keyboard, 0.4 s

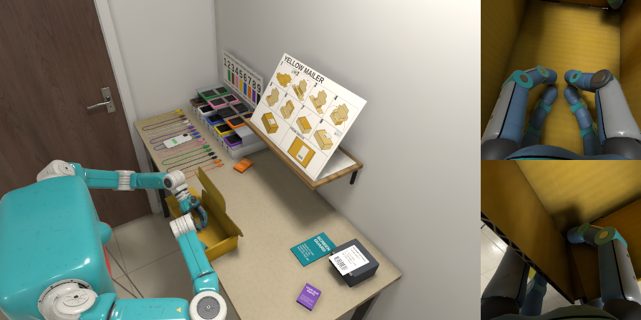R -149 1032 633, 16 99 2, 75 -11 -65, 6, tips 0 -6 120, 19 0 121, 0 13 119, -3 0 120. L -158 1028 794, 51 62 -59, -25 -55 -80, 16, tips 0 15 123, 15 0 123, 0 -14 123, -14 0 123. Base. Camera 1900, 0 65 76, 100 0 0

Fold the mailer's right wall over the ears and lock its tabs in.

R> d3 w1 q14 z17 thumb 0 -27 14 index 23 0 18 middle 0 25 18 ring -36 0 23 L> z29 ring -1 0 0
